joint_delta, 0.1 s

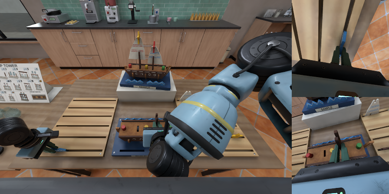R joints 127 6 -120 139 -139 99 -41, 384 -47 147, 78 0 -63, 1 -100 0, 7. L joints 80 90 -85 123 74 -67 -54, 322 447 19, 0 1 -100, -100 0 0, 7. Torso joints 435. Base. Head 0 47. Camera 178 0 545, 68 0 -73, 0 -100 0

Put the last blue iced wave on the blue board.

R484494481490480498507493 L500500500500500500500493 B500500500
